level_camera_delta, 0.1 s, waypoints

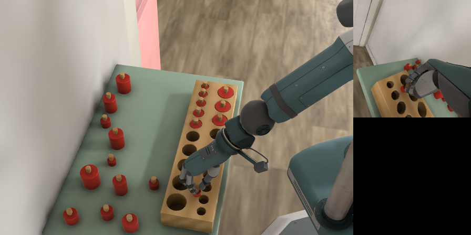R 35 949 620, -9 100 -2, -97 -9 -22, 5, tips 15 37 124, 24 57 126, 6 57 125. Base. Camera 1062, -1 75 66, 100 2 0

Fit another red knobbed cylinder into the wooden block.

R509511466500492500495t501512496i499494498m500493497 B499500500
